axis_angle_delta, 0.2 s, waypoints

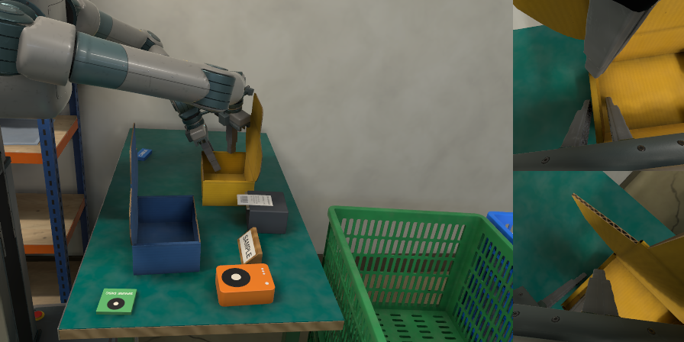R 599 261 101, 8 25 -96, 54 -82 -17, 0. L 551 272 34, 46 -3 -89, -6 -100 0, 28. Base. Camera 359 -1138 695, 21 88 -43, 98 -19 9

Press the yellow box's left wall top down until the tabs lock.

right position: -0.1 0.0 0.9; rotation: -0.16 -0.58 -0.80 0.1; gripper: 0.0
left position: 0.0 0.1 0.1
base: 0.0 0.0 0.0
